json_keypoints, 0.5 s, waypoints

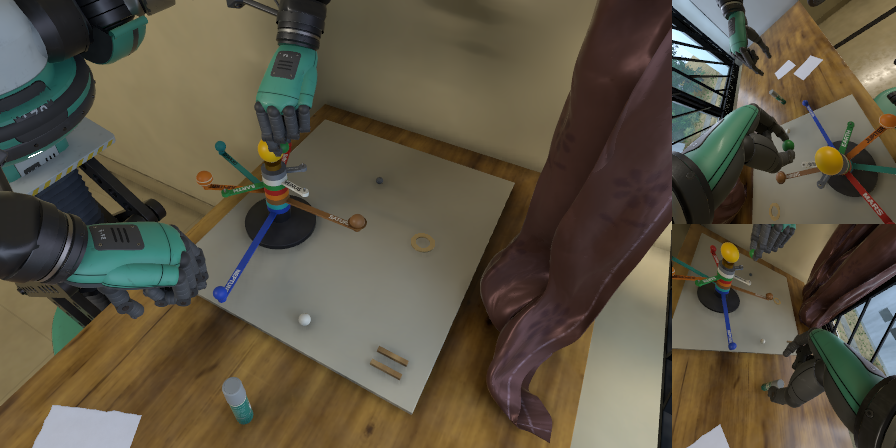R 542 -131 234, 0 0 -100, 49 87 0, 36, tips 15 12 124, 15 82 125, 6 43 74, -10 40 66, -22 39 59. L 498 152 241, 0 1 -100, -22 98 1, 7, tips 15 -32 125, 15 -62 126, 6 -45 64, -10 -41 58, -22 -42 52. Base. Camera 838 -269 641, -34 58 -74, 86 50 0
{"right": {"points": [541.8, -132.0, 353.6, 527.9, -155.8, 233.5, 555.6, -107.0, 233.7], "thumb": [15.3, 11.6, 124.1], "index": [14.7, 82.1, 125.3], "middle": [6.1, 43.5, 74.2], "ring": [-9.8, 39.9, 65.7], "little": [-21.6, 39.0, 59.2]}, "left": {"points": [497.3, 151.4, 360.8, 494.9, 165.4, 240.9, 500.7, 139.4, 240.7], "thumb": [14.8, -32.1, 124.7], "index": [15.2, -62.3, 125.5], "middle": [6.5, -45.0, 64.1], "ring": [-9.8, -41.4, 57.8], "little": [-22.0, -41.7, 52.2]}, "base": [0.0, 0.0, 0.000]}

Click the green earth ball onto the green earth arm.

{"right": {"points": [541.8, -131.9, 353.6, 528.0, -155.9, 233.5, 555.8, -106.9, 233.8], "thumb": [15.2, 11.7, 124.1], "index": [15.4, 82.0, 125.2], "middle": [6.1, 43.0, 73.7], "little": [-21.4, 39.0, 59.2]}, "left": {"points": [411.3, 115.9, 295.9, 412.0, 126.4, 176.0, 409.9, 106.5, 175.9], "thumb": [15.2, -40.5, 122.6], "index": [16.2, -54.7, 123.5], "middle": [6.4, -45.0, 64.0], "ring": [-9.9, -41.2, 58.0], "little": [-21.5, -41.3, 52.5]}, "base": [-0.1, 0.0, 0.000]}
